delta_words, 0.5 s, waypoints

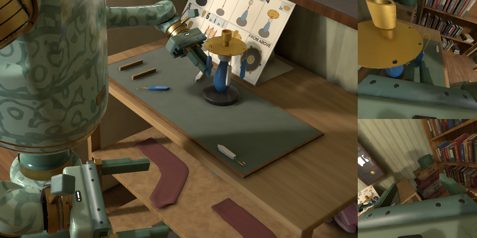R -18 572 635, 95 7 29, 27 25 -93, 110. L 112 799 1453, 61 44 -66, -74 0 -67, 13. Base. Camera 1656, 2 56 83, 100 -4 0

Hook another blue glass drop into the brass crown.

R left 1 up 1 L right 2 down 10 away 4 tipaway 1 close 13 B500500500
